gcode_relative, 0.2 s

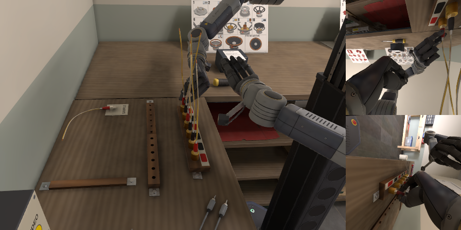R 302 -179 64, 68 40 -61, -51 86 0, 0, tips 14 35 124, 16 57 125, 7 44 66, -10 41 57, -21 40 52. L 196 -151 195, 34 -82 46, 48 57 66, 0, tips 15 -41 123, 22 -51 126, 4 -50 125, -12 -51 122, -27 -53 109. Base. Camera 466 542 493, -14 -82 -56, -99 15 3

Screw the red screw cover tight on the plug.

T1 G91 G1 X-0.4 Y0.4 Z1.3 A0.2 B0.2 C-4.4 S0.6
T2 G91 G1 X-0.9 Y0.6 Z0.2
